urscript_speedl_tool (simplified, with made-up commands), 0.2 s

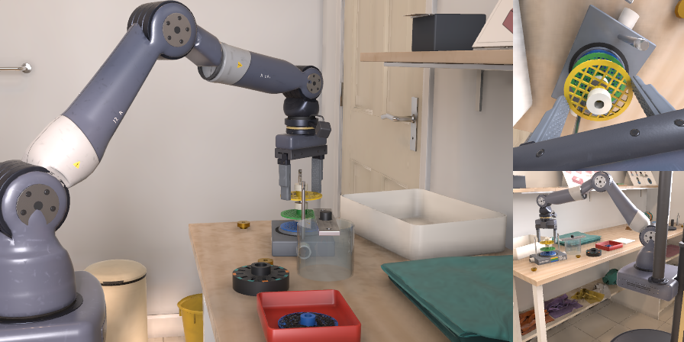R 93 275 1403, 1 100 0, -72 1 -70, 84. Camera 391, 0 16 99, 100 0 0

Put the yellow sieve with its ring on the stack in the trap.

speedl(in_tool([-0.001, 0.001, 0.021, 0.00, 0.00, 0.00]), a=5)
rq_move(84)
